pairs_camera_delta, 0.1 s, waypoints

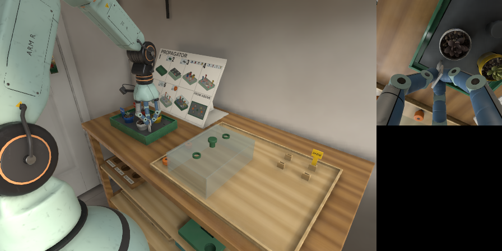R -153 -21 846, 1 89 46, 67 -35 65, 1, tips 0 -10 147, 7 4 146, -6 4 146. Base. Camera 474, -3 -87 -49

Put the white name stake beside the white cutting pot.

position x=+1 y=+6 z=+5 rotation rx=-0.8 ry=-0.8 rz=+0.5 grip=-1 thumb thumb_x=+0 thumb_y=+13 thumb_z=-7 index index_x=-5 index_y=-9 index_z=-5 middle middle_x=+5 middle_y=-9 middle_z=-5 | base forward=+0 left=+0 turn_left=+0.0
